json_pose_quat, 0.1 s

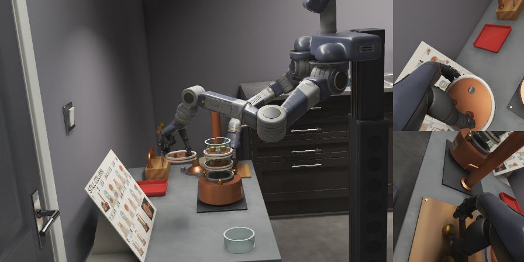R 406 -283 45, 1 5 -100, 35 93 5, 36, tips 15 22 124, 24 72 125, 6 72 125, -10 40 66, -22 39 59. L 630 167 247, -7 4 -100, -88 47 8, 83, tips 15 2 125, 24 -97 126, 6 -96 126, -10 -43 56, -22 -42 51. Base. Camera 487 1875 753, 4 -97 -24, -100 -2 -8
{"right": {"position": [0.406, -0.283, 0.045], "rotation": [0.003, 0.180, 0.983, 0.024], "gripper": 0.036, "thumb": [0.015, 0.022, 0.124], "index": [0.024, 0.072, 0.125], "middle": [0.006, 0.072, 0.125], "ring": [-0.010, 0.040, 0.066], "little": [-0.022, 0.039, 0.059]}, "left": {"position": [0.630, 0.167, 0.247], "rotation": [0.020, 0.513, -0.858, -0.033], "gripper": 0.083, "thumb": [0.015, 0.002, 0.125], "index": [0.024, -0.097, 0.126], "middle": [0.006, -0.096, 0.126], "ring": [-0.010, -0.043, 0.056], "little": [-0.022, -0.042, 0.051]}, "base": [0.000, 0.000, 0.000]}

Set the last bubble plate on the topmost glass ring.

{"right": {"position": [0.405, -0.283, 0.045], "index": [0.023, 0.072, 0.125], "little": [-0.021, 0.039, 0.058]}, "left": {"position": [0.601, 0.127, 0.272], "rotation": [0.019, 0.499, -0.866, -0.034], "gripper": 0.068, "thumb": [0.015, -0.014, 0.127], "index": [0.023, -0.090, 0.128], "middle": [0.006, -0.086, 0.125], "little": [-0.021, -0.041, 0.051]}}
